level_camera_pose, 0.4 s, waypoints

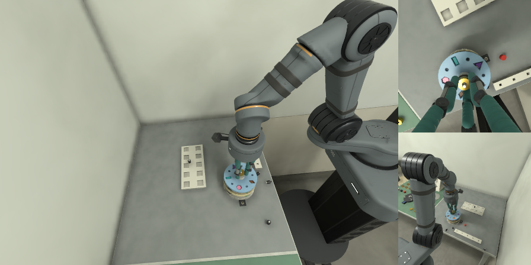R 96 602 340, -1 100 1, -35 -1 94, 24. Base. Camera 711, -7 74 67, 100 9 0
R524651335499600501465499594024 B500500500

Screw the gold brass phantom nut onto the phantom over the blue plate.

R524651335499600501464499593034
